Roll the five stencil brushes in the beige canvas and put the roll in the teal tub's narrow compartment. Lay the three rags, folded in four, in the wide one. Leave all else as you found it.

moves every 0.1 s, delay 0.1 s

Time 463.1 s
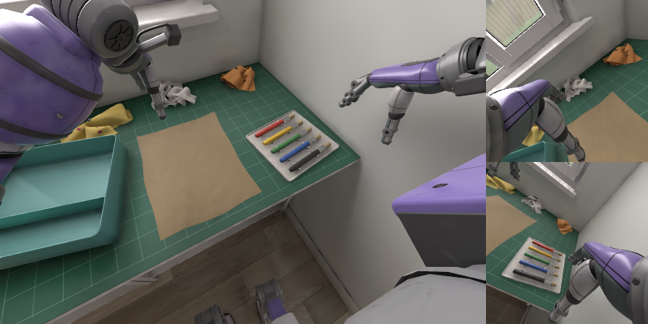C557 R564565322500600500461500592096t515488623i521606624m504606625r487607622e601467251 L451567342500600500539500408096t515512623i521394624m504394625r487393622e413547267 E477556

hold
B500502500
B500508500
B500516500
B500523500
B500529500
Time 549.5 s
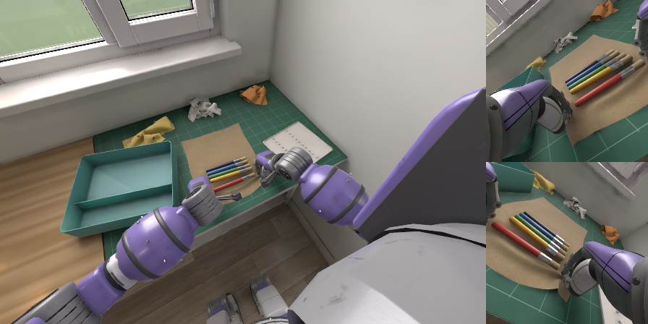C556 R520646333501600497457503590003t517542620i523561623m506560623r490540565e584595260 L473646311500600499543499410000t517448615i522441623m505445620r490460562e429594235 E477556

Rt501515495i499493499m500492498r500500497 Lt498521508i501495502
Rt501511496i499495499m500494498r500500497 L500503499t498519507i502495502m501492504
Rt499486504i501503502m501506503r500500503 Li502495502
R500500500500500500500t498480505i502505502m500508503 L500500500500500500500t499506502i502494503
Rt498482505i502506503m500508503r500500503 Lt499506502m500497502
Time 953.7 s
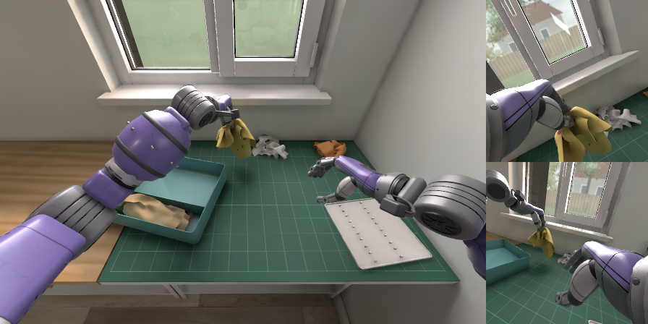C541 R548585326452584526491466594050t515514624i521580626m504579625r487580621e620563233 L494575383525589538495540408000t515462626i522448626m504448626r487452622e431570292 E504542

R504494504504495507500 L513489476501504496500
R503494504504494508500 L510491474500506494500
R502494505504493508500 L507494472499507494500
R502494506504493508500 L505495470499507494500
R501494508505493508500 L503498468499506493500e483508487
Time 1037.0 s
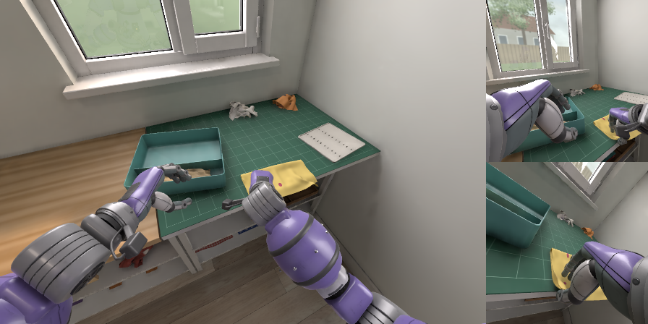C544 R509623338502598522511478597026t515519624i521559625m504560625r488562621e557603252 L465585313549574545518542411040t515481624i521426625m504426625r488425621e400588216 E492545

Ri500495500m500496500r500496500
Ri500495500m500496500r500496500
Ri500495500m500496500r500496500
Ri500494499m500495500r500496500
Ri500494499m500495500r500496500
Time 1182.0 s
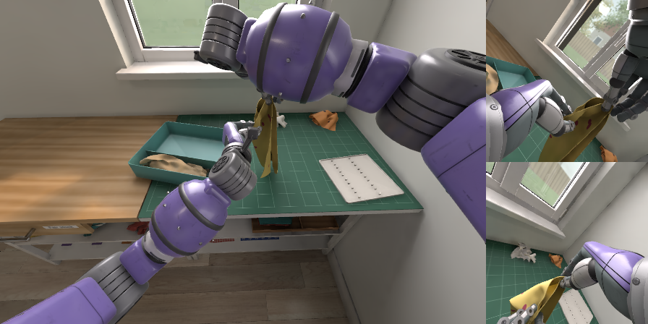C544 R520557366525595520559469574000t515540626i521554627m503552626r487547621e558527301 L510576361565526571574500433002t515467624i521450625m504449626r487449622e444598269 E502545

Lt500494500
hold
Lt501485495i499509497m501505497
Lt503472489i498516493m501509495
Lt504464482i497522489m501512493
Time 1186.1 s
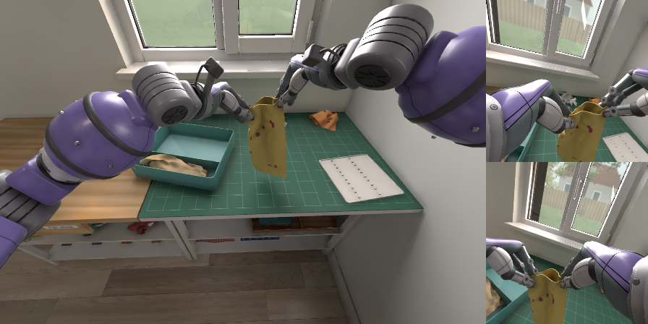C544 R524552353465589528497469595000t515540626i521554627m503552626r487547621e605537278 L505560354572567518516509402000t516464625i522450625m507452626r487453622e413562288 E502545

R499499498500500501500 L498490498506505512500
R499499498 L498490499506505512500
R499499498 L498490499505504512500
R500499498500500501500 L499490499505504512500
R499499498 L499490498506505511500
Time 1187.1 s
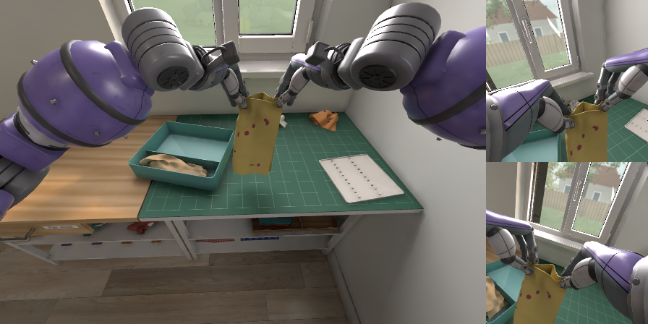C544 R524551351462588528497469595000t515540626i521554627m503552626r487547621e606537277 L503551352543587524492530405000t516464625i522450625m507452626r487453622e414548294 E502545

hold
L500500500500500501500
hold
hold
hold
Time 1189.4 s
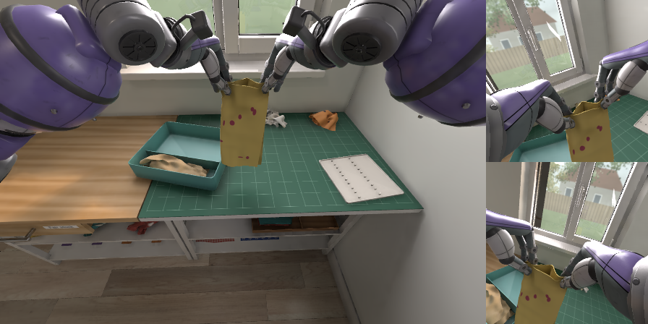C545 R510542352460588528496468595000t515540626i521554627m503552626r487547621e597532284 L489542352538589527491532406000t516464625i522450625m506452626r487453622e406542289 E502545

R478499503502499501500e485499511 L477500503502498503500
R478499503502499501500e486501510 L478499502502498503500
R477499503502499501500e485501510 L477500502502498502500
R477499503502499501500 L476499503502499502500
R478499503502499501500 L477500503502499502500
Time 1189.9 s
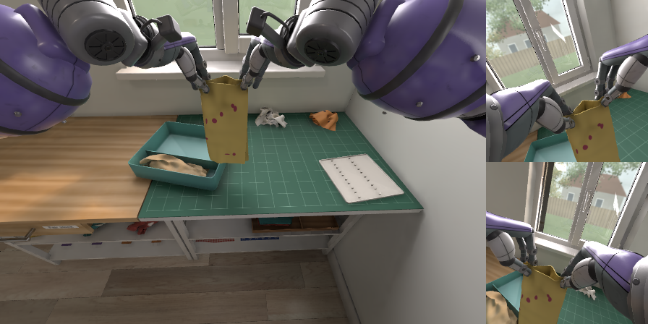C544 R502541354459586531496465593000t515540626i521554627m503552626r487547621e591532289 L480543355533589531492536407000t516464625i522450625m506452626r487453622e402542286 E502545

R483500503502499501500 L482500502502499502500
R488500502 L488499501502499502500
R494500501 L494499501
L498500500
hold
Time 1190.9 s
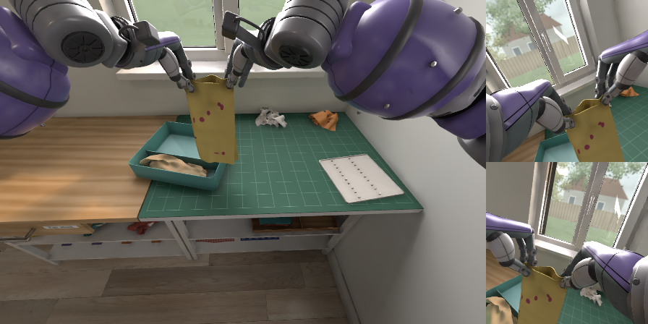C544 R495542355458585532495463593000t515540626i521554627m503552626r487547621e585533293 L473543356531589534492538408000t516464625i522450625m506452626r487453622e397542281 E502545

B502510497
B503514495
B505517494
B506520493
B507524491
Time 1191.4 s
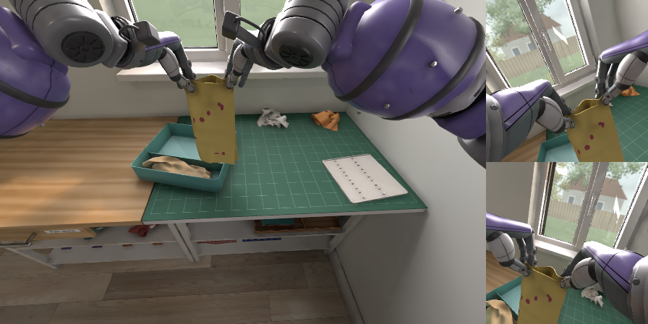C545 R491539353458585532495463593000t515540626i521554627m503552626r487547621e582531292 L468541354530589534492538408000t516464625i522450625m506452626r487453622e394540279 E502545

B507527490
B508530489
B508533488
B509535488
B510537487
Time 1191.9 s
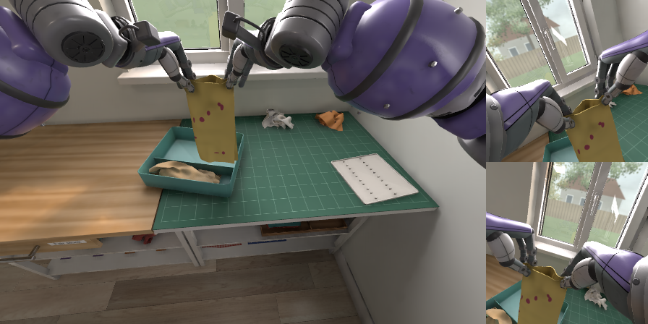C545 R492540354458585532495463593000t515540626i521554627m503552626r487547621e583532292 L469542355530589534492538408000t516464625i522450625m506452626r487453622e395541279 E502545

B511538486
B511539485
B511540486
B511540486
B510540486
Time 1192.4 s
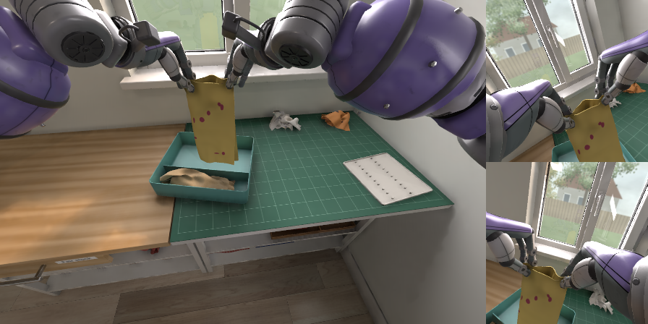C544 R490538354457585531494463593000t515540626i521554627m503552626r487547621e582530293 L468539354530589534493538408000t516464625i522450625m506452626r487453622e394538278 E502545

B510540485
B510539486
B510537487
B510536487
B510535487
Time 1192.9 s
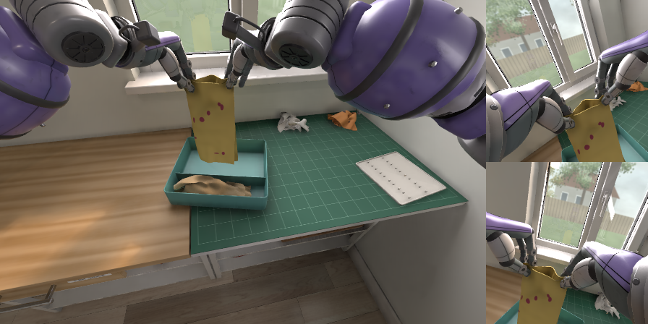C545 R493540353458585532495463593000t515540626i521554627m503552626r487547621e585531291 L470541354531589534492538408000t516464625i522450625m506452626r487453622e396540279 E502545

B509533488
B508530489
B507527490
B506523492
B505520493
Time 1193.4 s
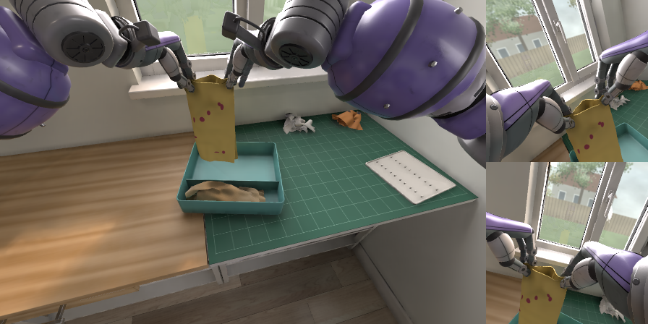C545 R493542353458585532495463593000t515540626i521554627m503552626r487547621e584533291 L470543354531589534492538408000t516464625i522450625m506452626r487453622e395542279 E502545

B505517494
B504514495
B503510496
B501506498
hold
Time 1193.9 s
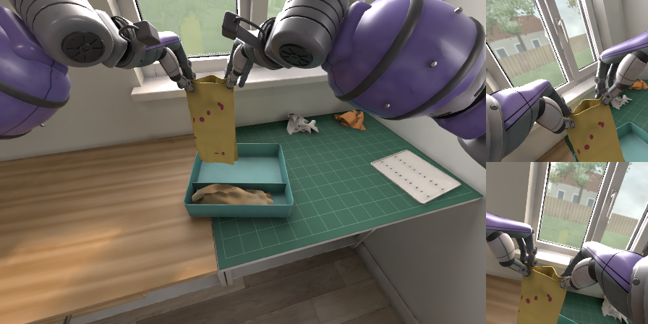C544 R491535357457585531494463593000t515540626i521554627m503552626r487547621e582527296 L468536358530589534493538408000t516464625i522450625m506452626r487453622e394535282 E502545

hold
hold
hold
hold
hold
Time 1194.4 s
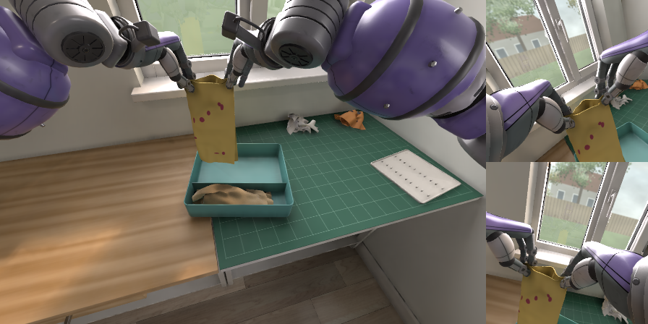C544 R491535357457585531494463593000t515540626i521554627m503552626r487547621e582527296 L468536357530589534493538408000t516464625i522450625m506452626r487453622e394535282 E502545

hold
hold
hold
hold
hold
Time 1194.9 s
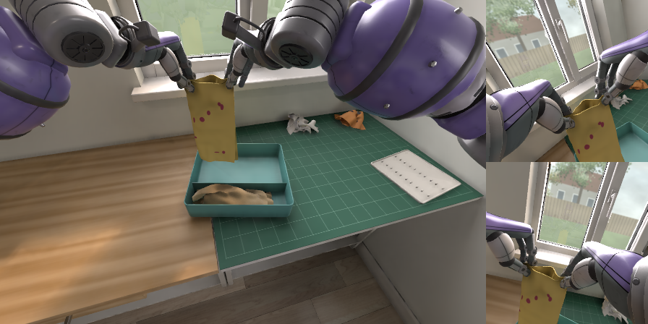C544 R491535357457585531494463593000t515540626i521554627m503552626r487547621e582527296 L468536357530589534493538408000t516464625i522450625m506452626r487453622e394535282 E502545

hold
hold
hold
hold
hold
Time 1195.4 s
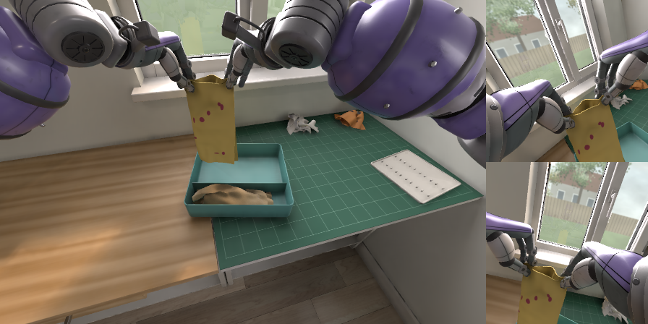C544 R491535357457585531494463593000t515540626i521554627m503552626r487547621e582527296 L468536357530589534493538408000t516464625i522450625m506452626r487453622e394535282 E502545

hold
hold
hold
R500504500 L500504499
R499508499499500500500 L499508498499500500500
R499513499 L499513496498500500500
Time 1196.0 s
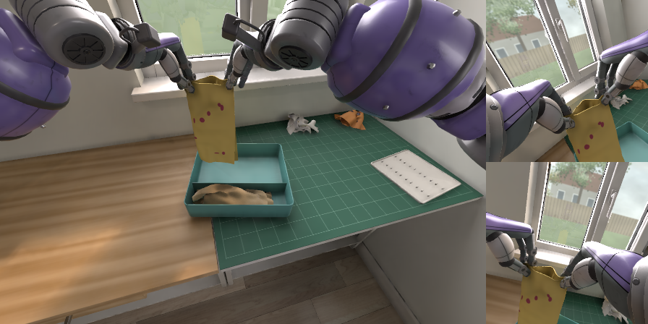C545 R494540353457585531494463593000t515540626i521554627m503552626r487547621e585531292 L471542353530589534493538408000t516464625i522450625m506452626r487453622e396540278 E502545

R498515499498500500500 L498516494498500500500
R498518498498500500500 L498518494498500500500
R498518498498500500500 L498518495498500500500
R498518498498500500500 L499518495498500500500
R499518499498500500500 L498518494498500500500
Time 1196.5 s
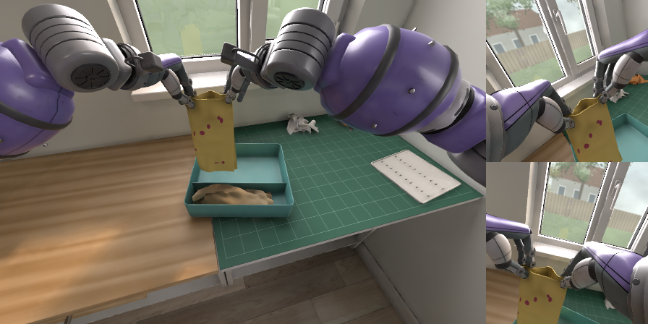C544 R490544356457586528494466594000t515540626i521554627m503552626r487547621e582531296 L468546354530590531493534406000t516464625i522450625m506452626r487453622e392539279 E502545

R498518499 L498518494498500501500
R498518498498500500500e500506499 L498518494498500501500
R499517499 L499517496498500500500
R500515500498500500500 L499515498498500500500
R500514501 L499513500
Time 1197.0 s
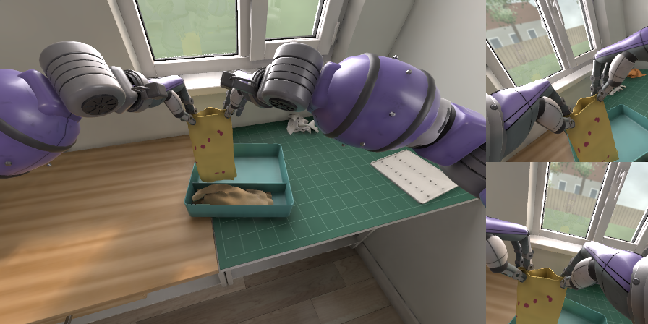C545 R492558351457587526494469595000t515540626i521554627m503552626r487547621e584540291 L470559348530591528493531405000t516464625i522450625m506452626r487453622e393546272 E502545

R500512502499500499500 L499512501499500500500
R500511504499500499500 L499511503499500500500
R501511506499500500500 L500511505499500500500
R501510508 L500511508499500500500
R501509510499500500500 L501510510499500500500
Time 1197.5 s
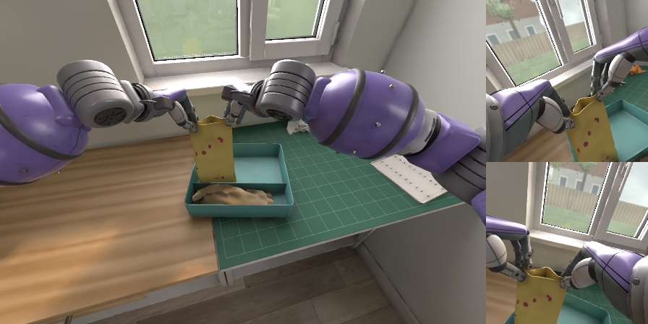C545 R492564353458587524493471595000t515540626i521554627m503552626r487547621e584543291 L470565349530592526493529405000t516464625i522450625m506452626r487453622e393548272 E502545

R501509511 L500509511499500500500
R501509511499500500500 L500509510
R501510510 L500509511499500500500e504500505
R501509510 L500509511
R501509510e497500502 L500508511
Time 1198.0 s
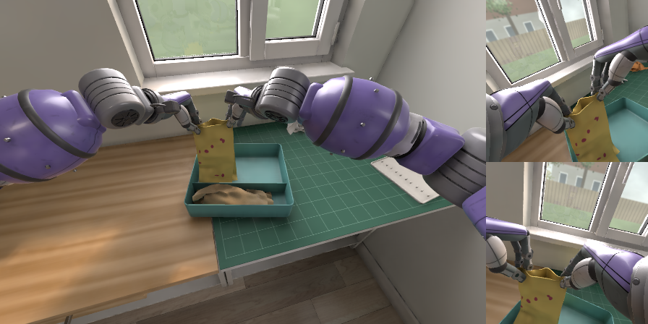C545 R492569359458588522493472596000t515540626i521554627m503552626r487547621e582545291 L470570355530592524493527404000t516464625i522450625m506452626r487453622e395550274 E502545

R500509510499500500500 L500509510
R501509511 L500509510499500500500
R501509511 L501509510
R501510510 L501509511
R500509510 L500509511
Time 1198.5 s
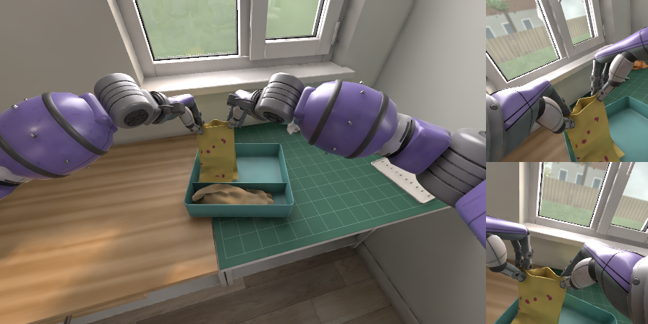C544 R489569368458588521493473596000t515540626i521554627m503552626r487547621e577542296 L467571364530593523493526404000t516464625i522450625m506452626r487453622e395547280 E502545

R500507508 L500507508
R500505505499500500500 L500506506
R501503502
R500501501 L500501501
hold
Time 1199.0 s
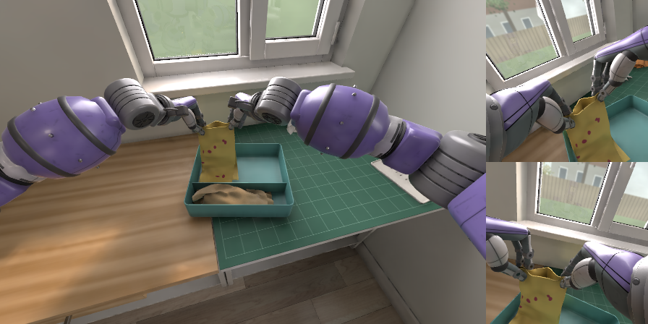C544 R489572371458588520493474596000t515540626i521554627m503552626r487547621e576543297 L467574368530593523493526404000t516464625i522450625m506452626r487453622e397549281 E502545

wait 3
R501501502 L500501502499500500500
R501501505 L500502505
R501503509 L500503508
R500503512 L500504510
R501504513499500500500 L500505511
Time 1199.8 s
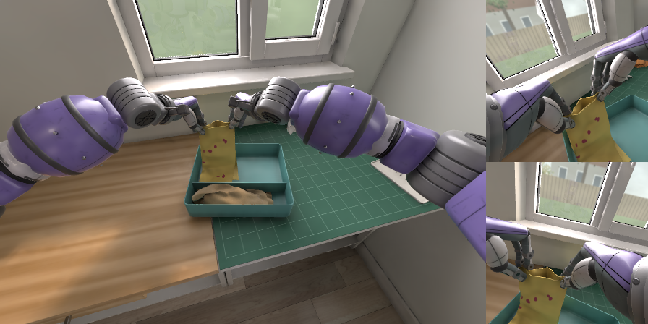C544 R490573373458588520493474596000t515540626i521554627m503552626r487547621e575543297 L467574369530593522493525404000t516464625i522450625m506452626r487453622e398549282 E502545

R501504512 L500506511499500501500
R501504512 L501506511
R502504513 L501506511
R501505512 L500507511
R501507511 L500508510
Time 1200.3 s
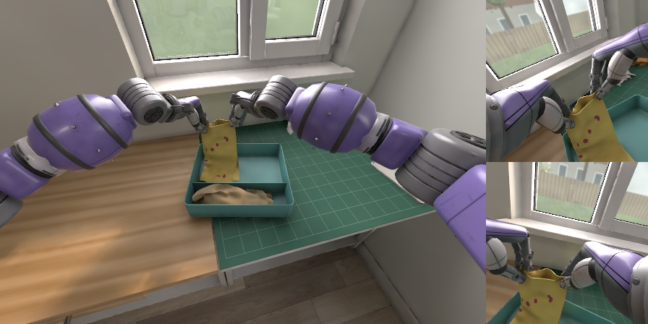C544 R490575379457588519493475597000t515540626i521554627m503552626r487547621e571543299 L468577375529593522493524403000t516464625i522450625m506452626r487453622e402550285 E502545

R501508510 L500508510
R501508510e493498502 L500509510
R501508510 L500509510
R501507510 L500509509
R501507508 L500508507
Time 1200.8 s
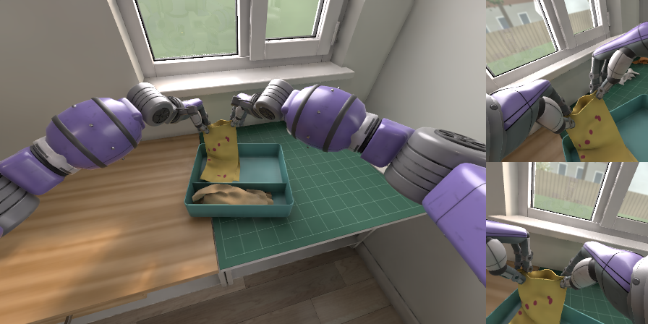C545 R493583381457588520493475597000t515540626i521554627m503552626r487547621e570547295 L471586377529593522493525403000t516464625i522450625m506452626r487453622e408556284 E502545

R500504506 L499504505
L499502503
hold
hold
R501500500
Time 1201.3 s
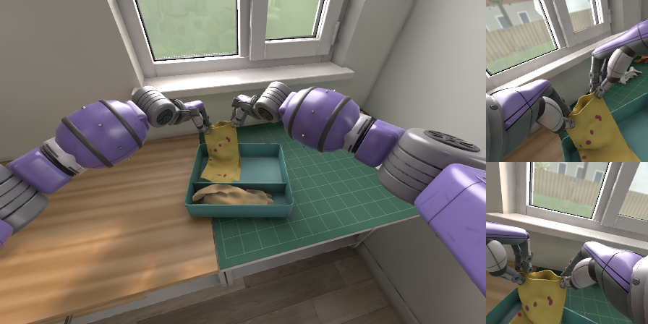C545 R493585383458588520493475597000t515540626i521554627m503552626r487547621e568548296 L471588379529593522493525403000t516464625i522450625m506452626r487453622e410557285 E502545

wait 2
R500499500
R499497500 L500500499
R498495501 L500501499
R497493501
R496493500 L499502499
R496493500
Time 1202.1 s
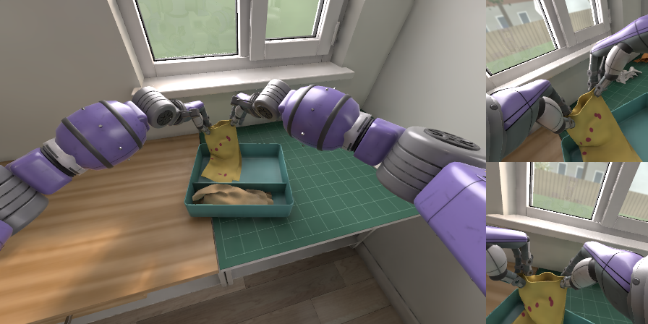C545 R492584384458588520493475597000t515540626i521554627m503552626r487547621e567547296 L471589379529593522493525403000t516464625i522450625m506452626r487453622e410557285 E502545

R496493500 L500502499
R496493501
R497494500
R498496500 L500501500
R499498500
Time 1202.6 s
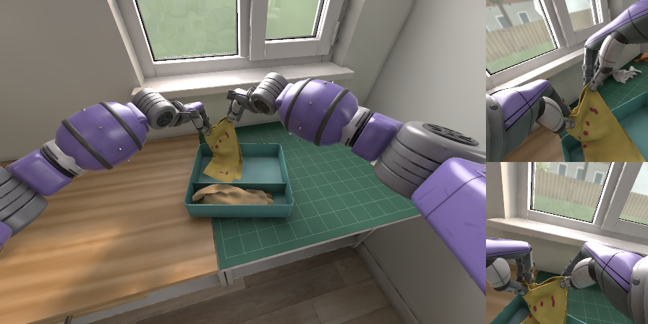C545 R490580384458588520493475597000t515540626i521554627m503552626r487547621e566546297 L471589378529593522493525403000t516464625i522450625m506452626r487453622e410557284 E502545

hold
hold
hold
R501498497 L500496497
R502495494 L500491495
R502491490 L499485492
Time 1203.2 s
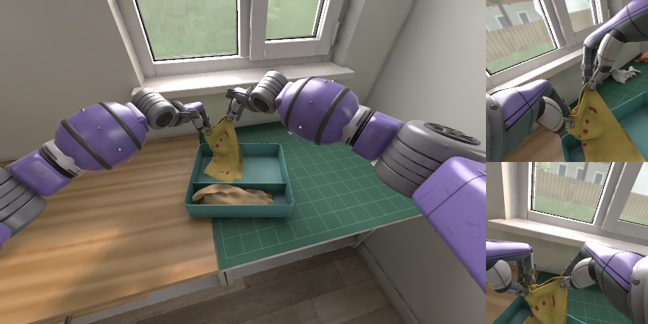C545 R490579383458588520493475597000t515540626i521554627m503552626r487547621e566546297 L471589378529593522493525403000t516464625i522450625m506452626r487453622e409557284 E502545

R502489487 L499482490e491491497
R503488486 L499479489e490490497
R503489486 L499480489501500500500e491491497
R503489486 L499480489
R502488486501500500500 L499479489
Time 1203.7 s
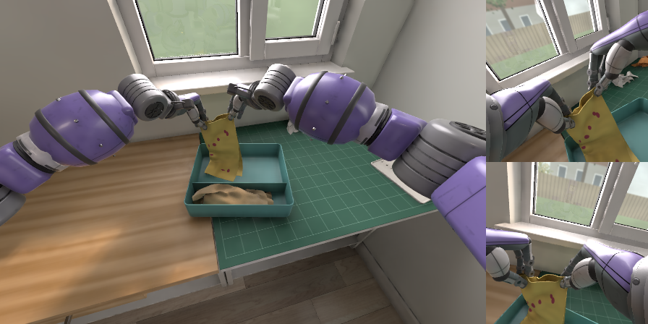C544 R489569380458588520493475597000t515540626i521554627m503552626r487547621e569540300 L467575377529593523493526404000t516464625i522450625m506452626r487453622e402549286 E502545

R502489485 L499481488
R501489484501500500500e511494497 L499482486501500499500
R500488483 L499484484
R499488482501500500500 L499485482501500500500
R500488482501500500500 L499486481
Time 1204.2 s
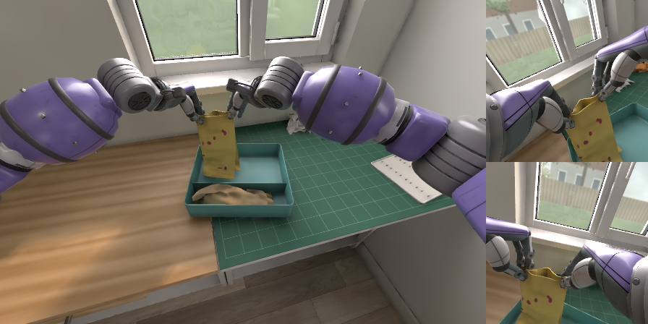C545 R492568368458588522494473596000t515540626i521554627m503552626r487547621e578542294 L470570365530593524493527404000t516464625i522450625m506452626r487453622e401550280 E502545

R500488481501500500500 L500486481501500500500
R500488482 L500487481
R499489482501500500500 L499488481501500500500
R499491482 L499490482
R499493482501500500500 L500492482501501500500
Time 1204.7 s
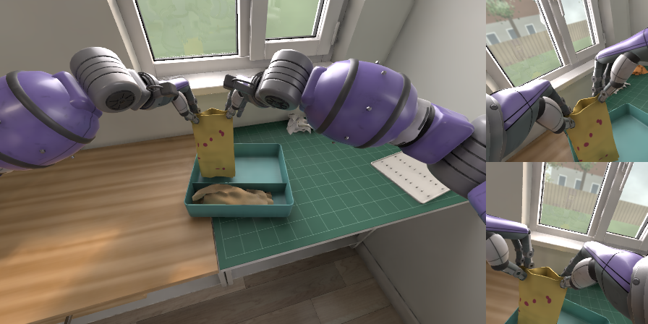C545 R492562358457587524494471595000t515540626i521554627m503552626r487547621e582541292 L470563355529592526494529405000t516464625i522450625m506452626r487453622e396548276 E502545

R500496484e506496498 L500496483
R500498484 L499498484e492496492
R500499485 L499499484500500500500e492496492
R500500485501499500500 L500499484e493497492
R500500484 L500500484e493498492
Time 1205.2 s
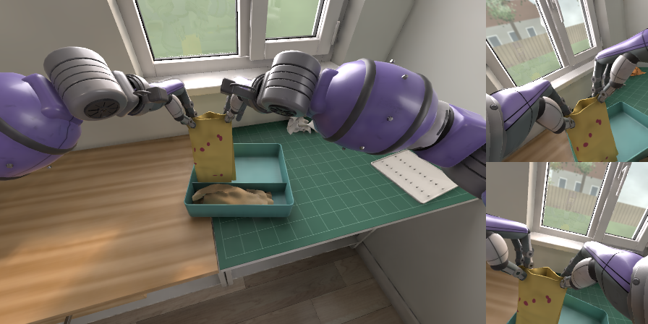C544 R489555354457587525494470595000t515540626i521554627m503552626r487547621e582536295 L467556351529592527493530405000t516464625i522450625m506452626r487453622e390542276 E502545

R500500485 L500499484501500500500
R500500488 L500499487
R500499491 L500499491
L500500495
hold
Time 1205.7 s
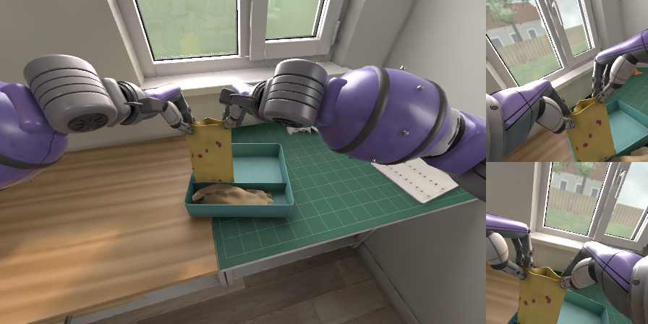C544 R489555348457587525493469595000t515540626i521554627m503552626r487547621e584536294 L467556344529591528493531405000t516464625i522450625m506452626r487453622e387541272 E502545

hold
hold
hold
hold
hold
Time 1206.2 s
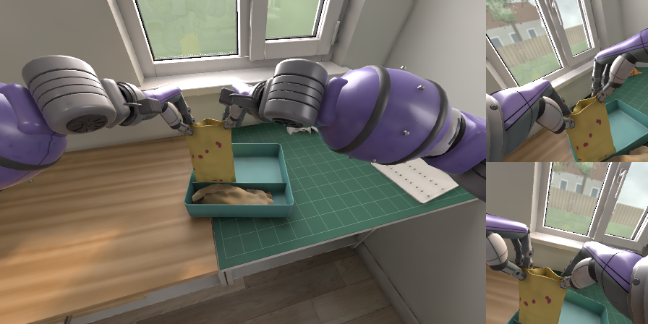C544 R489555348457587525493469595000t515540626i521554627m503552626r487547621e584536294 L467556344529592528493531405000t516464625i522450625m506452626r487453622e387541272 E502545

R500502500 L500502501
R500505501 L500504501
R500508502 L500507502
R500509503 L500508503
R500509506 L500508506
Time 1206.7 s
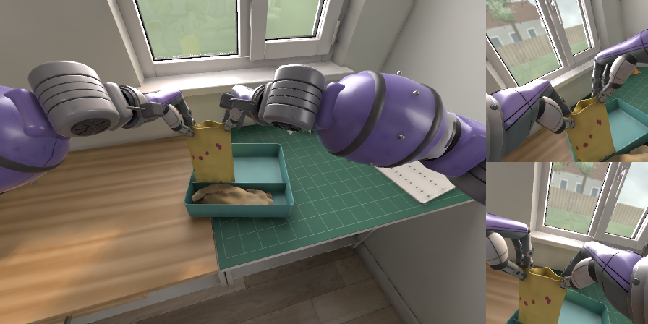C544 R489557348457587525493469595000t515540626i521554627m503552626r487547621e584537294 L467558345529592528493531405000t516464625i522450625m506452626r487453622e387542272 E502545

R500507509 L500507509
R501506512 L500505511499500500500
R501505513 L500504513
R500505513499500500500 L500504513
R500505513 L500505513
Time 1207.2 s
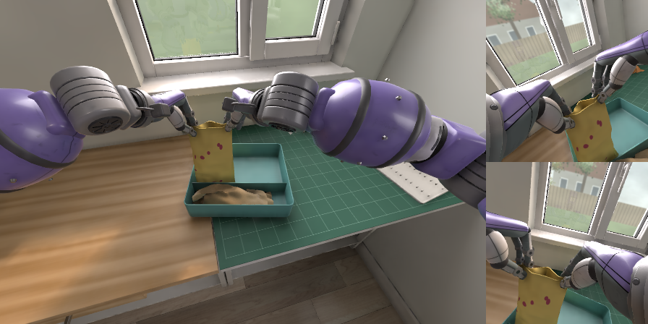C544 R489561353457587525493469595000t515540626i521554627m503552626r487547621e583540294 L467561350529592527493530405000t516464625i522450625m506452626r487453622e389543274 E502545

R500506513 L499505513499500500500
R501506513e496499502 L500505513
R500508513 L500507512
R501509512499501500500 L500509512
R500512511 L499511511
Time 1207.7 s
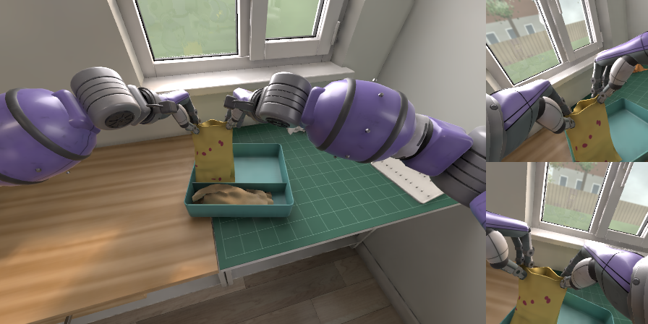C544 R489565360457587524493471595000t515540626i521554627m503552626r487547621e581540295 L467565357529592526493529405000t516464625i522450625m506452626r487453622e391545277 E502545

R500511511 L500510511499500500500
R500511511 L500511511
R501510511 L500511511
R501510511499500500500 L500511511
R500511511 L500511511
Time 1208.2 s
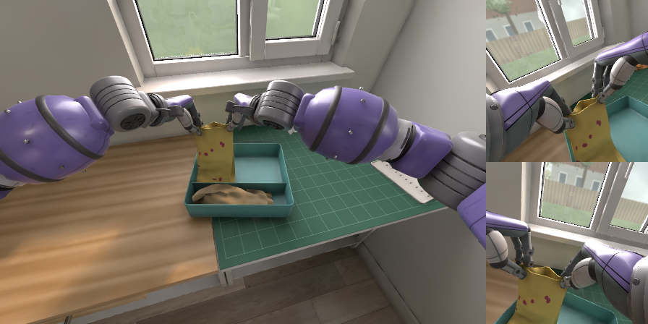C544 R489570366457588523493472596000t515540626i521554627m503552626r487547621e578543296 L467570362529592525493528404000t516464625i522450625m506452626r487453622e394548278 E502545

R500511511 L500511511
R500511510 L499511510499500500500e504501504
R501511511500500500500 L500510510e504500504
R501511511 L500510510
R500511511499500499500 L500511510
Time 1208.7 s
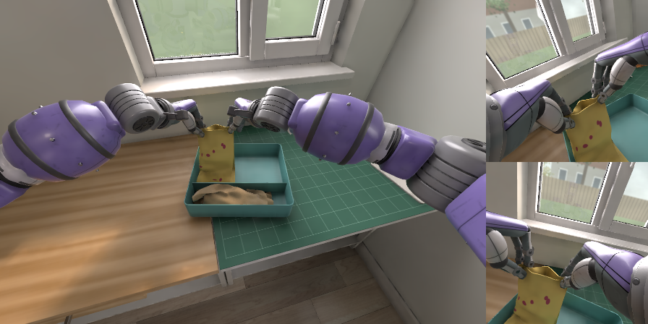C544 R489576371457588522493473596000t515540626i521554627m503552626r487547621e575545297 L467576368529593524493527404000t516464625i522450625m506452626r487453622e396549281 E502545

R500512510 L499513511499500500500
R500511510 L500512511
R500511510 L500510510
R501509509 L500508508
R501507506e497499502 L500506506
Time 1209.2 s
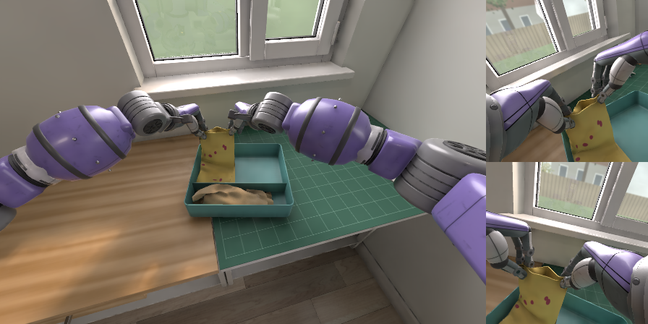C545 R492586373458588521493474596000t515540626i521554627m503552626r487547621e574551293 L470586369530593523493526404000t516464625i522450625m506452626r487453622e402556279 E502545

R500503503 L499503503
hold
hold
hold
L500500500
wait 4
R501502502499500500500 L500502502499500500500
